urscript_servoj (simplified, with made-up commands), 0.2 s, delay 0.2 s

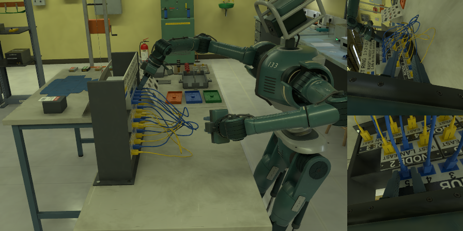R joints 105 32 -94 80 74 -78 57, 642 -190 1143, 54 -9 -84, 15 99 -1, 25. L joints 131 80 -144 106 -9 53 172, 429 246 1114, 20 -93 -30, 0 31 -95, 30. Torso joints 442. Base. Camera 696 1397 1615, -12 -92 -37, -99 14 -3
right: servoj([1.8253, 0.5628, -1.6476, 1.3888, 1.2874, -1.3539, 1.0032])
right: rq_move(197)
left: servoj([2.2948, 1.3940, -2.5101, 1.8485, -0.1495, 0.9278, 2.9958])
left: rq_move(185)
set_torso([0.442])
set_base([0.000, 0.000, 0.0000])

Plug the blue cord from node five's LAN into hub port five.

right: servoj([1.8333, 0.5663, -1.6434, 1.3993, 1.2904, -1.3636, 1.0065])
right: rq_move(196)
